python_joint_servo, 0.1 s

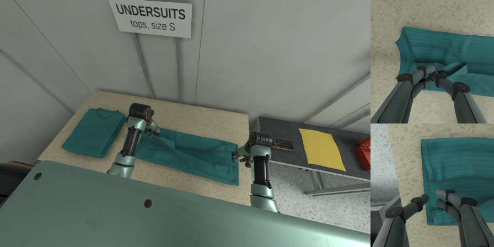R joints 0 2 98 4 -101 -89, 404 -239 77, -6 4 -100, 0 100 4, 13, tips 0 -16 145, 12 15 146, -12 15 146. L joints 1 6 109 6 -104 92, 437 266 148, 10 0 -99, 0 -100 0, 0, tips 0 4 145, 12 -3 147, -12 -3 146. Torso joints 870. Base. Head 12 57. Camera 121 14 817, 53 11 -84, 20 -98 0
right.servo_j([-0.001, 0.034, 1.708, 0.074, -1.765, -1.560])
right.gripper.move(0.013)
right.move_thumb(0.000, -0.016, 0.145)
right.move_index(0.012, 0.015, 0.146)
right.move_middle(-0.012, 0.015, 0.146)
left.servo_j([0.015, 0.113, 1.910, 0.113, -1.819, 1.607])
left.gripper.move(0.000)
left.move_thumb(0.000, 0.004, 0.145)
left.move_index(0.012, -0.003, 0.147)
left.move_middle(-0.012, -0.003, 0.146)
torso.move(0.870)
base.move(0.000, 0.000, 0.000)
head.move(0.202, 1.001)

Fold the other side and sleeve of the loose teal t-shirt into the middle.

right.servo_j([-0.002, 0.034, 1.711, 0.074, -1.766, -1.559])
right.gripper.move(0.014)
left.servo_j([-0.023, 0.123, 1.968, 0.124, -1.837, 1.618])
left.move_thumb(0.000, -0.025, 0.126)
left.move_index(0.012, 0.023, 0.132)
left.move_middle(-0.012, 0.020, 0.133)
